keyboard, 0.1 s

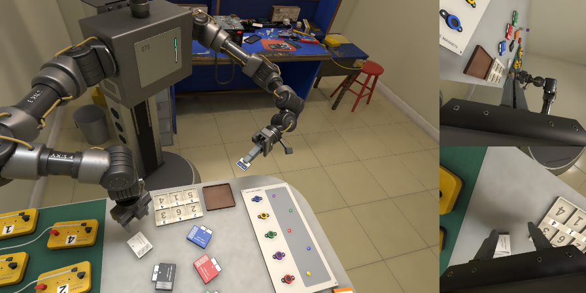R -199 755 347, 0 100 0, 55 0 83, 62. L 155 642 530, -67 31 -68, -22 -95 -21, 2. Camera 801, 7 74 67, 100 -9 0

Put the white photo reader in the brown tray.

R> d4 s8 e1 L> x2
